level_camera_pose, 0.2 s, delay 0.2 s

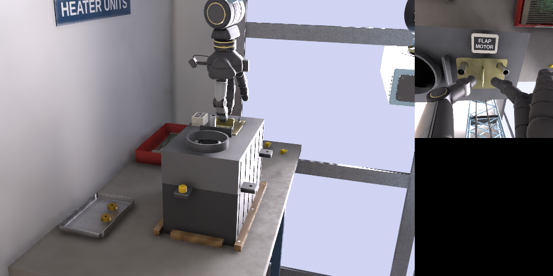R 59 363 1190, 5 100 8, 30 -9 95, 30, tips 0 -28 175, 30 116 164, 0 25 178, -30 112 166. Base. Camera 651, 1 35 94, 100 -2 0
R515591547505600508530491595030t500500500i500500500m500500500r500500500 B500500500

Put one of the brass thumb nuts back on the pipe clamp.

R504576543502600509491491599040t500495500i500508493m500505500r500511492
